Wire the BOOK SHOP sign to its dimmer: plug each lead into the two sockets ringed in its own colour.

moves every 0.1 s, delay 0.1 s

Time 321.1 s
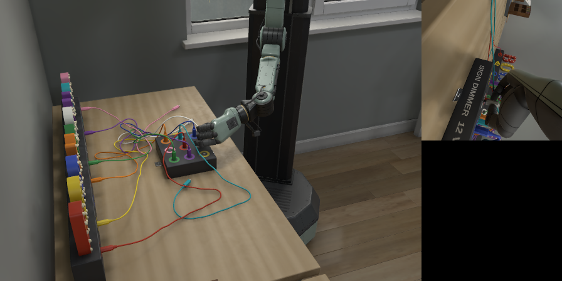C533 R494695550412540525469491405000t520542627i525568630m508554575r486552567e569639644

R499505501500500500500
R499505501
hold
hold
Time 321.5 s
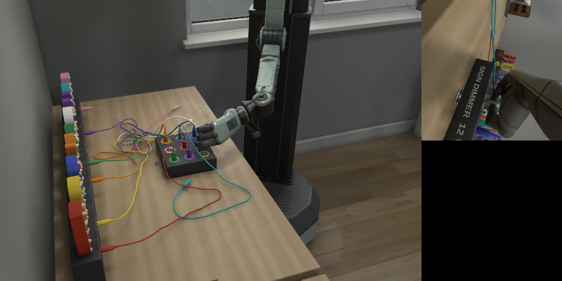C533 R494696550412540525469491405000t520542627i525568630m508554575r486552567e569639643

hold
R500505503
R500506504
R500507504
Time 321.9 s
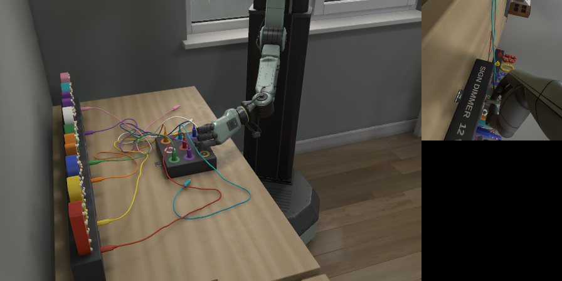C533 R494696550412540525469491405000t519543627i525568630m508554575r486552567e569639643

R500508504
R500509504
R499510504
R499508503
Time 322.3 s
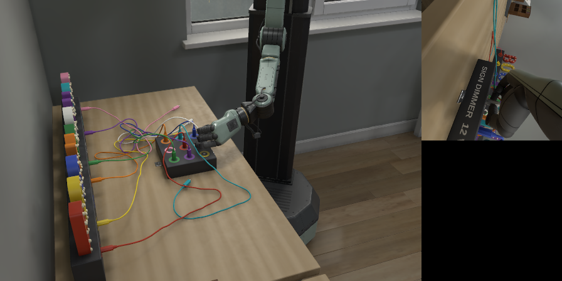C533 R494697550412540524469490405000t520543627i525568630m508554575r486552567e569639643

R500509504
R500510504
R500511503
R500512503
